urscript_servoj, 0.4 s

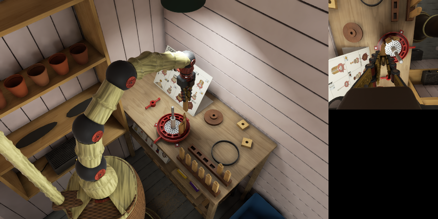R joints 48 15 31 75 0 59 97, 451 -464 300, -1 0 -100, -58 82 1, 13. Torso joints 435. Base. Camera -497 -314 1442, 61 -2 -79, -9 -99 -5
servoj([0.8340, 0.2656, 0.5439, 1.3104, -0.0066, 1.0289, 1.6942])
rq_move(230)
set_torso([0.435])
set_base([0.000, 0.000, 0.0000])

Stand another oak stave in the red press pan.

servoj([0.7831, 0.3463, 0.5709, 1.2793, 0.0050, 0.9509, 1.7482])
rq_move(255)
set_base([0.000, 0.000, 0.0001])
